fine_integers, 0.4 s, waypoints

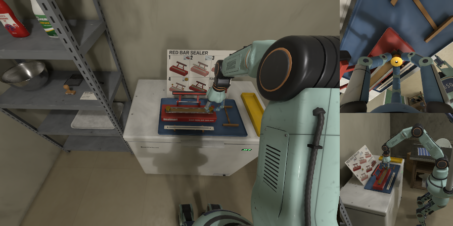R 529 -20 94, 1 0 -100, -99 -17 -1, 26, tips 0 -21 147, 18 10 147, -18 11 147. Base. Head 0 52. Camera 48 210 665, 62 0 -79, 0 -100 0
52925,-2034,9447,-23980,20260,-150,2612,0,-2097,14651,1824,1050,14674,-1824,1073,14695,0,0,0,3,9065

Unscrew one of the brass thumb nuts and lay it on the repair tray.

52931,-2043,9450,-27363,15353,-145,912,0,-1605,14500,1199,659,14429,-1135,678,14420,-15,13,0,-2,9062
